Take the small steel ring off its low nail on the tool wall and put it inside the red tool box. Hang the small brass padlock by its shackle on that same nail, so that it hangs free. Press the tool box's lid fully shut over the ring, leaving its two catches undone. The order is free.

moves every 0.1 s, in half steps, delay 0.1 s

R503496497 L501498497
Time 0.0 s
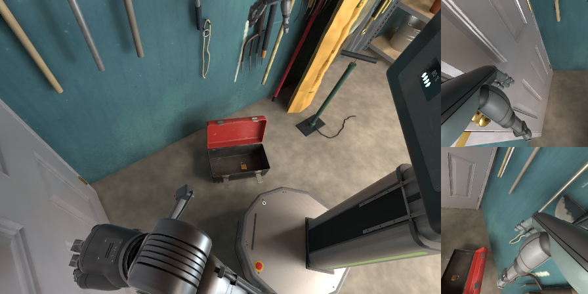C558 R559628469500600500402500517114t518487647i525624648m505625649r485625645l467623622e654524477 L468628268500600500598500482114t518513647i525376648m505376649r485375645l467377622e551628234

Rm500498500
Ri497500500m500477498r500488501l500497501
Ri495500500m500448482r500451492l502474508
R504496499i494500499m502437454r502430465l507437495
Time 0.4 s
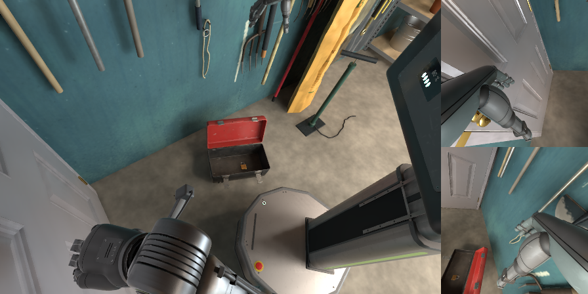C558 R559628469500600500402500517111t518487647i523624648m505609648r485616646l467620624e654524477 L468627268500600500598500482114t518513647i525376648m505376649r485375645l467377622e551628234

Rm503455450r503442437l509429461
Ri498502499m502482465r503474449l506455446
Rl501489458
Rm500499493l500501485
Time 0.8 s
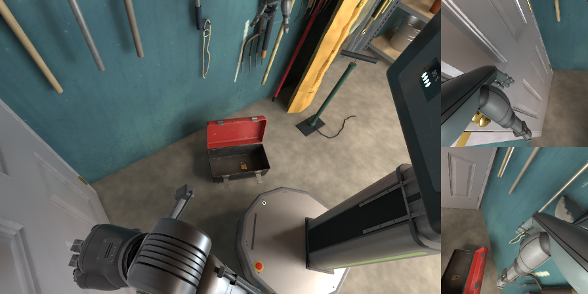C558 R559628469500600500402500517081t518487647i518620649m507553597r488547588l475544590e654524477 L468627268500600500598500482114t518513647i525376648m505376649r485375645l467377622e551628234

Rm500500495r500500497l500502495
R503498497l500501497 L502502499
R503504497r500500497l501500498e500510500 L502508499e499510503
R503514497l501500498e500518500 L503518497e499520503
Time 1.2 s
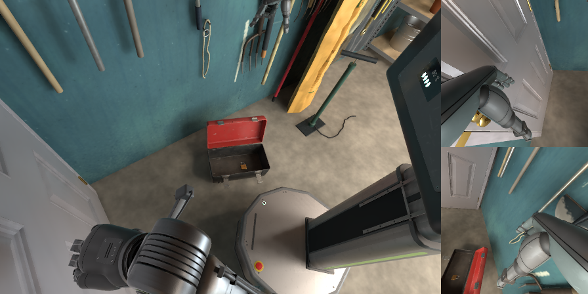C558 R559628469500600500402500517082t518487647i518621649m507552589r488547581l474547572e654524477 L468628268500600500598500482114t518513647i525376648m505376649r485375645l467377622e551628234

R503526497r500501498e498528501 L503528497e498530501
R503536497e498540501 L501538497e498540501
R503546497e504556499 L501548497e499548503
R504556499e512576498 L501558497e503554503
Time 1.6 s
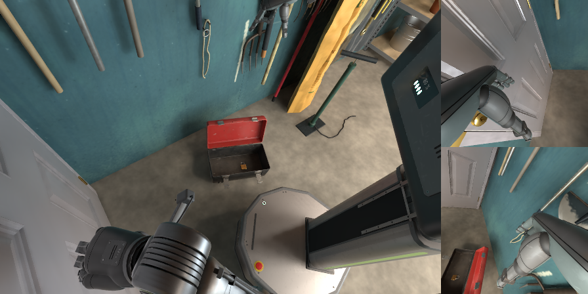C558 R559633469500600500402500517082t518487647i518621649m507552589r488548579l475547571e654529477 L468633268500600500598500482114t518513647i525376648m505376649r485375645l467377622e551633234

R502560499e518590497 L501562497e508556503
R502556499e512580498 L502558499e506554504
R501550497e506564498 L502552499e501552504
R503548497e500554500 L501550497e499552503
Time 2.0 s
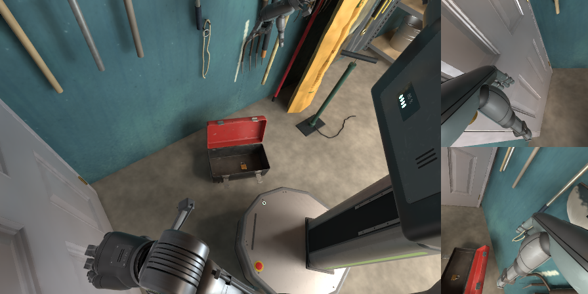C558 R559644469500600500402500517082t518487647i518621649m507552589r488548579l475547571e656542477 L468644268500600500598500482114t518513647i525376648m505376649r485375645l467377622e552642235

R503548497e500554500 L501552497e498552501
R503550497e502558499 L501552497e501552502
R503546497e500552500 L501550497e499552503
R504546499e498550501 L501546497e498550501
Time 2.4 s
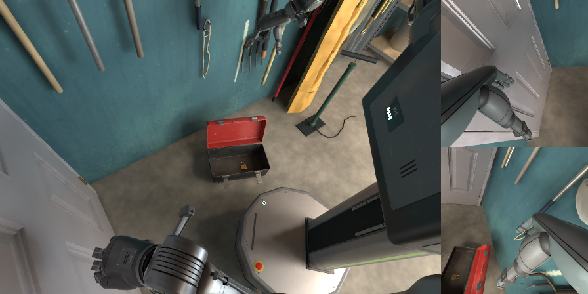C558 R559652469500600500402500517082t518487647i518621649m507552589r488548579l475547571e656552477 L468652268500600500598500482114t518513647i525376648m505376649r485375645l467377622e552651235

R502546499e500554500 L501548497e499550503
R501546497e502556499 L501548497e499550503
R501546497e500554500 L502548499e499550503
R503544497e498546501 L502546499e498550501
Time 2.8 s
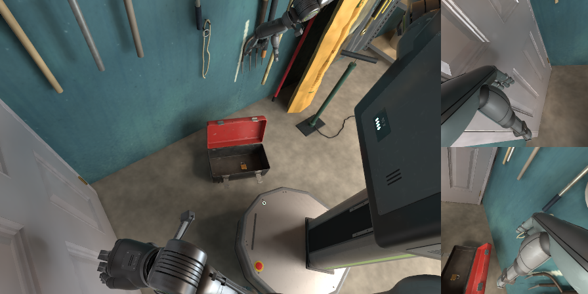C558 R559662469500600500402500517082t518487647i518621649m507552589r488548579l475547571e656561477 L468662268500600500598500482114t518513647i525376648m505376649r485375645l467377622e552660235

R503548497e500554500 L502550499e499550503
R503546497e498550501 L501548497e498552501
R504548499e500554500 L501550497e498552501
R502548499e500554500 L501550497e500552500
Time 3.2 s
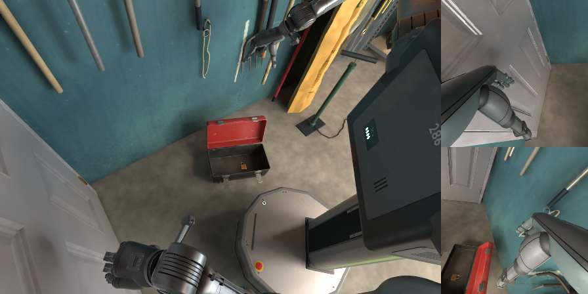C558 R559671469500600500402500517082t518487647i518621649m507552589r488548579l475547571e656569477 L468671268500600500598500482114t518513647i525376648m505376649r485375645l467377622e552669235

R502548499e502556499 L501552497e501552502
R501548497e500556500 L503550497e501552502
R503548497e500554500 L502550499e499552503
R503548497e500554500 L502550499e499552503
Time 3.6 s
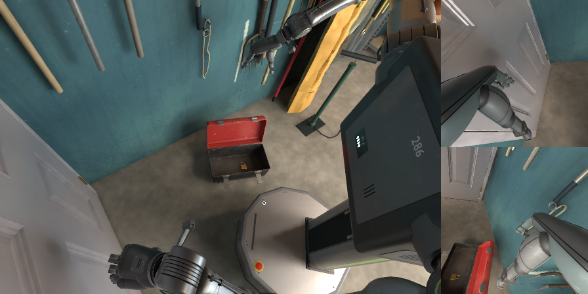C558 R559680469500600500402500517082t518487647i518621649m507552589r488548579l475547571e656578477 L468680268500600500598500482114t518513647i525376648m505376649r485375645l467377622e552678235

R504546499e500550500 L501550497e499552503
R502546499e500552500 L501548497e498550501
R502546499e498550501 L501548497e498550501
R501544497e496544501 L502546499e496550501
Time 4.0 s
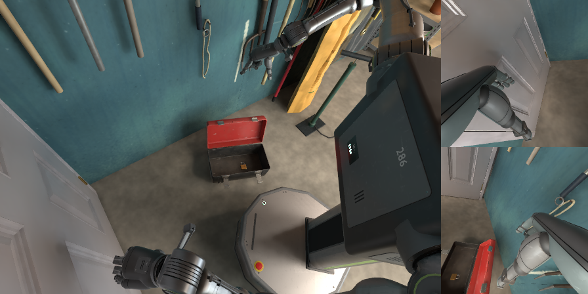C558 R559688469500600500402500517082t518487647i518621649m507552589r488548579l475547571e656587477 L468688268500600500598500482114t518513647i525376648m505376649r485375645l467377622e552687235

R503538497e486526503 L502540499e492548501
R503530497e484512504 L501532497e491540499
R504518499e488508502 L501520497e493528498
R502508499e496508501 L501510497e496514501
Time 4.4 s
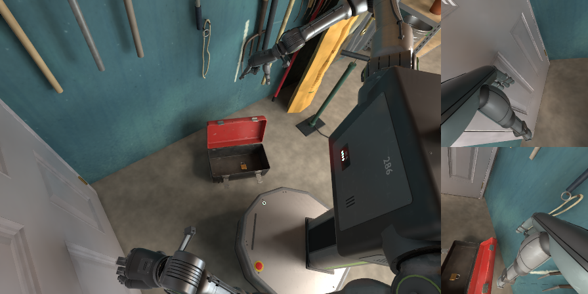C558 R559695469500600500402500517082t518487647i518621649m507552589r488548579l475547571e654592477 L468695268500600500598500482114t518513647i525376648m505376649r485375645l467377622e552695235

R504500499
hold
hold
hold
hold
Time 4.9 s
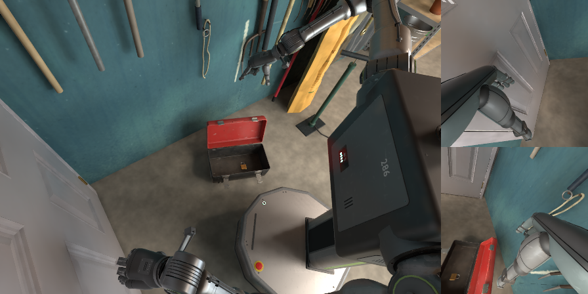C558 R559696469500600500402500517082t518487647i518621649m507552589r488548579l475547571e653592477 L468696268500600500598500482114t518513647i525376648m505376649r485375645l467377622e551697234

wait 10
R498494501505496502500t500506501i500497500
R491492505508492505500t500509501i500493500
R483488511516486509500t500511501i500491500
R474484516521482511500t500511500i500492499
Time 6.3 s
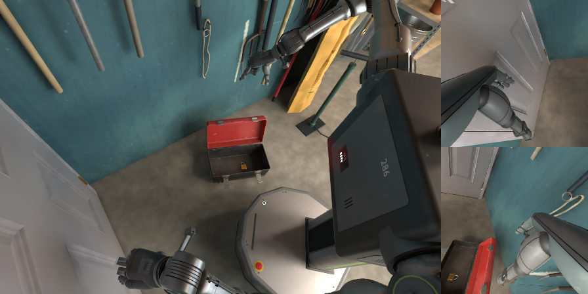C558 R559696469499600502401499515073t518493648i518616650m507552589r488548579l475547571e654593477 L468696268500600500598500482114t518513647i525376648m505376649r485375645l467377622e551697234

R466482522528476513500t500511500i500492500
R461478526532474516500t500511500i500491500
R459478527534472517500t500509497i500490495
R458478525537474518500t500509493i500492493
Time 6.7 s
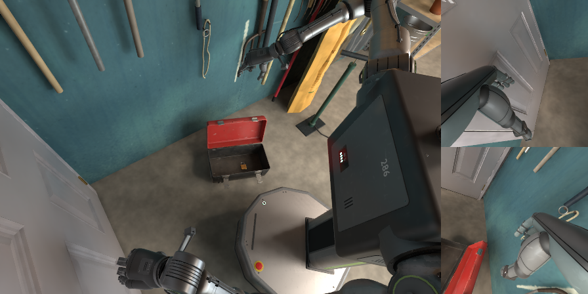C558 R553694474491598516400491502054t518507648i518605650m507552589r488548579l475547571e655597477 L468696268500600500598500482114t518513647i525376648m505376649r485375645l467377622e551697234

R456478525539476517500t500510499i500491501m500500498r500500499l500500499
R456476525540476519500t500498502i500500499m500500499r500499500l500500501
R454474526540478519500t500499498i500500496r500500501l500500501
R454474526540478519500m500500501
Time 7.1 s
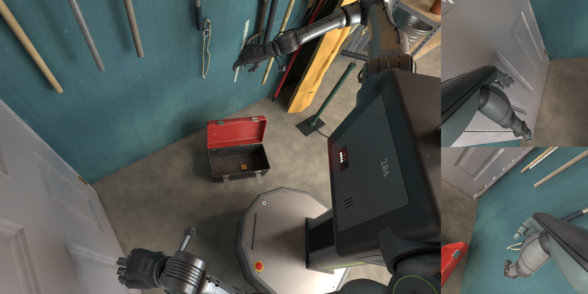C558 R544690479477591535403482483039t518517646i518594647m507552587r488548578l475547570e656606477 L468696268500600500598500482114t518513647i525376648m505376649r485375645l467377622e551697234

R452474525540480519500t500508499i500494500m500499500r500501499l500500499
R452474525541482518500t501518497i502483496m500500496r500500496l500500497
R451474523541484518500t499499497i499501499m500500501r500500499l500500499
R448472522544486519500i499508499m500500502r500500501l500500501
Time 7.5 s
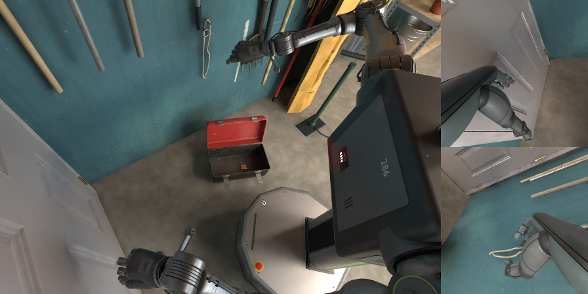C558 R535685485463577551408478467029t519523643i519588642m507552587r488548577l475547570e657617475 L468696268500600500598500482114t518513647i525376648m505376649r485375645l467377622e551697234

R448472522544488519500
R447472523544490519500t500496499
R447470523543492518500
R445470523545494517500t499500500
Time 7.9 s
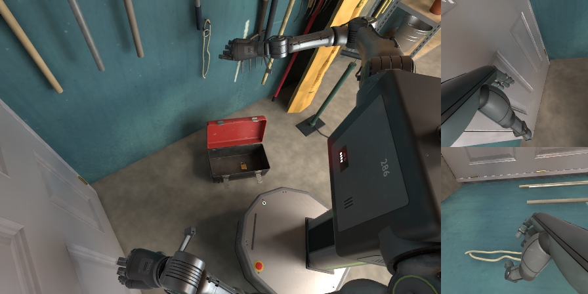C558 R526680489452560564413479455039t517516640i518595641m507552589r488548578l474547571e655631473 L468696268500600500598500482114t518513647i525376648m505376649r485375645l467377622e551697234

R445470523546496514500t500500501
R445470523548498514500t501500500
R443470524547500512500t501500500
R443470524547502510500
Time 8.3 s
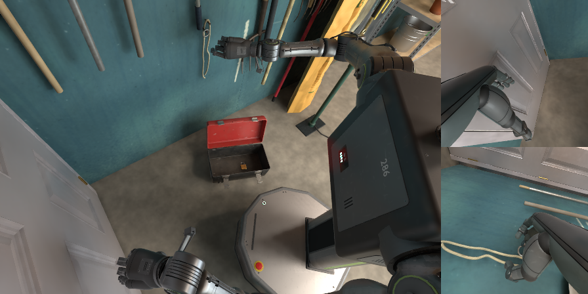C558 R516674494445536575417484447040t517516640i518595641m507552589r488548578l474547571e650645469 L468696268500600500598500482114t518513647i525376648m505376649r485375645l467377622e551697234

R447472525544504509500
R453474522539506506500
R464480518530506506500
R475484512522504502500
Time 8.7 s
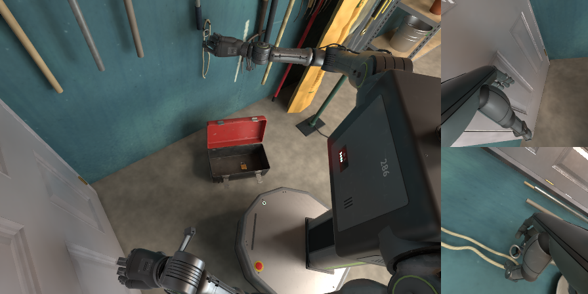C558 R505668500445509583416496445040t518516640i518595641m507552589r488548578l474547571e641657465 L468696268500600500598500482114t518513647i525376648m505376649r485375645l467377622e551697235

hold
R496494501
hold
hold
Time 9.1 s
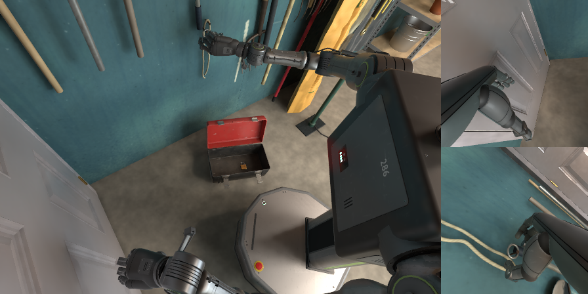C558 R501666502447500585415500447040t518516640i518595641m507552589r488548578l474547571e637660463 L468696268500600500598500482114t518513647i525376648m505376649r485375645l467377622e551697234

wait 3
R503494497
hold
R503494497
hold
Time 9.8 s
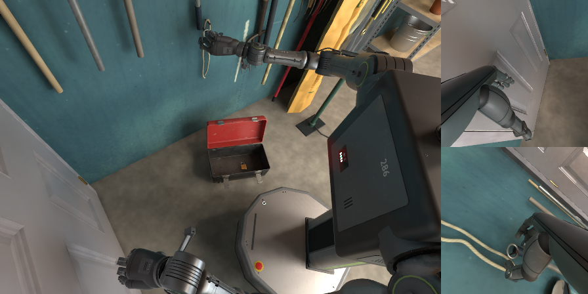C558 R501666502447500585415500447040t518516640i518595641m507552589r488548578l474547571e637660463 L468696268500600500598500482114t518513647i525376648m505376649r485375645l467377622e551697234

R504496499
hold
R502496499t500501498i500499498
R494492507501500502500t500505492i500495492
R485486517t500505492i500495492
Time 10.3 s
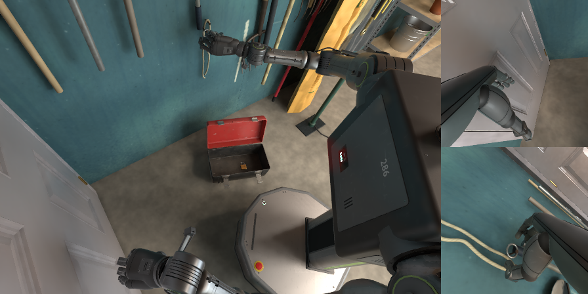C558 R502666502447500585415500447038t518517639i518594640m507552589r488548578l474547571e637660463 L468696268500600500598500482114t518513647i525376648m505376649r485375645l467377622e551697234

R480486525t501504492i501496492
R478488528t500504500i500496500m500500499r500500499l501500499
R486494520t500499500i500500499m500500499r499500500l501500500
Rt500501501i500499499
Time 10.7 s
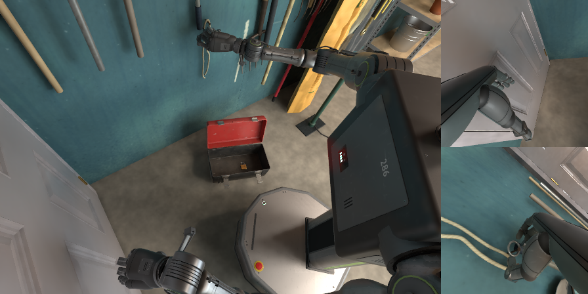C558 R498664506447500585415500447029t518523632i519588633m507552588r488548578l475547571e633659464 L468696268500600500598500482114t518513647i525376648m505376649r485375645l467377622e551697234

Rt501506499i501494497m500500497r500500498l500500498
Rt500500498i500501499m500500501r501500500l500499500
Rt501498497r500500501l500500501
Rt500497497i500497499m500500502
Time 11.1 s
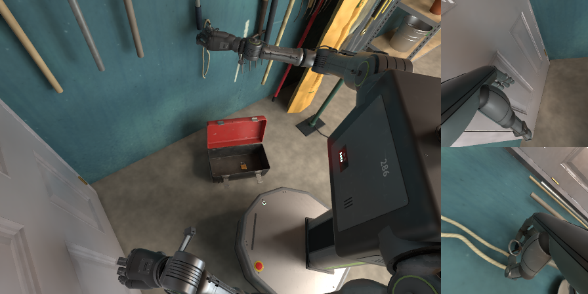C558 R497664507447500585415500447026t519525630i519587630m507552587r488548578l475546570e632659465 L468696268500600500598500482114t518513647i525376648m505376649r485375645l467377622e551697234

Rt501502498i501491499
R501494497t501507499i501490499
Rt501510500i500495500
R501492497t501507500i500499500
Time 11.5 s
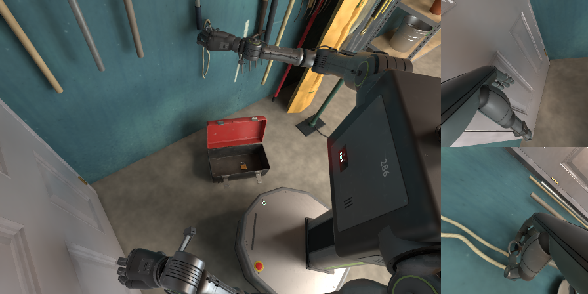C558 R497664507447500585415500447021t520527628i520580630m507552588r488548579l474547571e632659465 L468696268500600500598500482114t518513647i525376648m505376649r485375645l467377622e551697234

Rt500500499i501497498m500500499r500500499l501500498
Rm500500496r500500496l501500497
hold
Rt499502499i500496499m500500496r500500496l500500497
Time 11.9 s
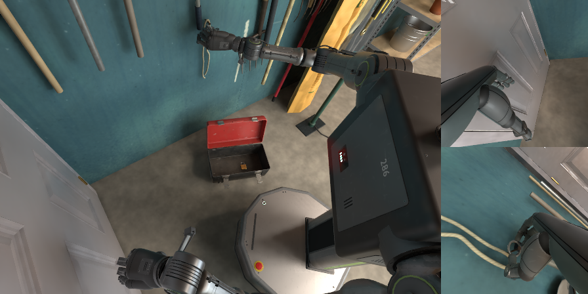C558 R497663507447500585415500447021t520527628i521580629m507552586r488548576l475547569e632659465 L468696268500600500598500482114t518513647i525376648m505376649r485375645l467377622e551697234

Rm500500496r500500497l500500497
R503496497t499503499r500501497l500501497
R506490493t500503499i501495499m500500497r500501497
R512484487m500500497l501501498
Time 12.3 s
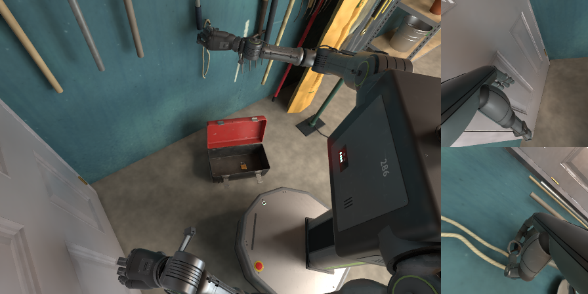C558 R497663507447500585415500447021t520527628i520580630m507552581r488548572l474547565e632659465 L468696268500600500598500482114t518513647i525376648m505376649r485375645l467377622e551697234

R520484473m500501497r500501497l500501498
R530492461m500501497l500501498
R542508441497498499500
R554524428492498497500r500501499
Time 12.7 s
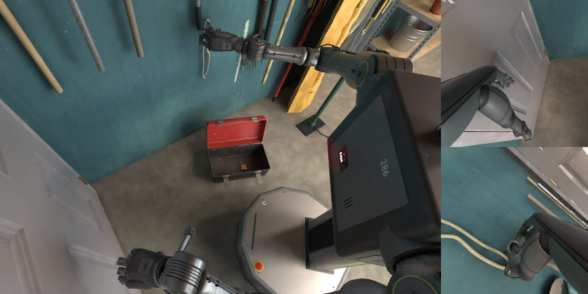C558 R501662502447500584416500447021t520528629i521580630m507553577r488549569l474549563e635657465 L468696268500600500598500482114t518513647i525376648m505376649r485375645l467377622e551697234

R561544419486494491500
R565562417478494487500
R565574417471494486500
R565580419466494485500
